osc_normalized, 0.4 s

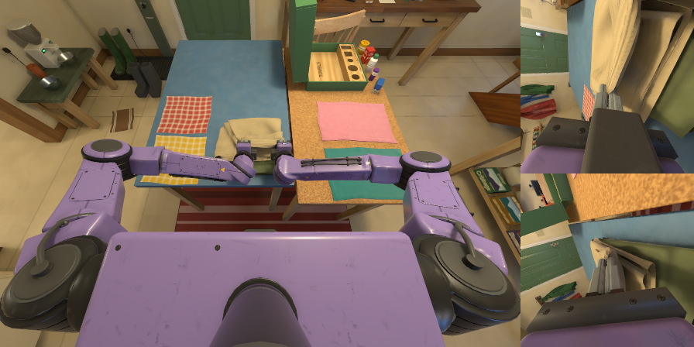R 519 -86 878, 85 1 -53, -53 -1 -85, 4. L 517 59 878, 85 1 -53, -53 0 -85, 7. Base. Head 0 66. Camera 110 0 1491, 40 0 -91, 0 -100 0

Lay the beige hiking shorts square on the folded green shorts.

[-0.099, -0.006, -0.027, 0.000, -0.026, 0.001, 0.88, -0.098, -0.002, -0.026, -0.001, -0.029, -0.002, 0.85, 0.000, 0.000, 0.000, 0.000, 0.000]
